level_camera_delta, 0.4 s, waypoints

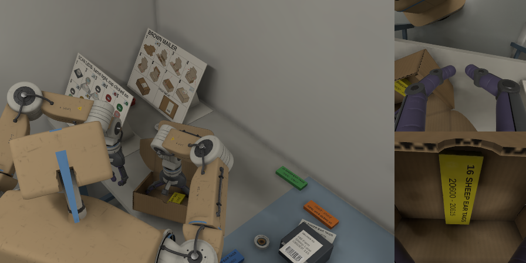R -83 1144 976, 0 100 0, -95 -1 32, 126, tips 0 -100 128, 0 99 131. L -272 1053 987, 0 100 0, -79 0 61, 12, tips 0 15 146, 0 -14 147. Base. Camera 1983, 0 65 76, 100 0 0

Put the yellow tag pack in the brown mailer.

R506409502504501500500t500495496i500508493 L500500500500500500501t500501500i500500500
